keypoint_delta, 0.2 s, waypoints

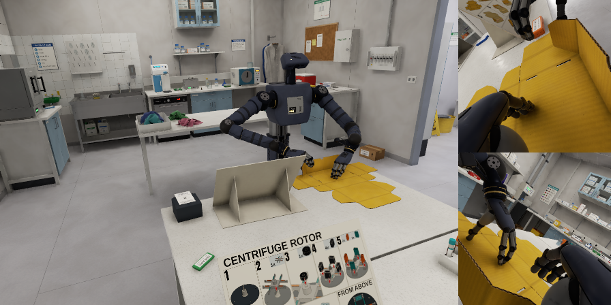R 422 651 1529, 49 84 -21, 67 -52 -52, 58, tips 16 9 124, 21 82 125, 4 82 125, -12 83 122, -28 85 109. L 609 711 1535, -5 100 1, 77 3 63, 96, tips 15 11 123, 21 -104 125, 4 -105 125, -13 -107 122, -28 -104 102. Base. Camera 726, -2 34 94, 100 5 0

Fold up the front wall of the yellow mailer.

R517499484503499505501505515t499503500i500499500m500500500r500500500l500499500 L501513500496495502513503516t501497501i500498500m501514503r500501500l500500500
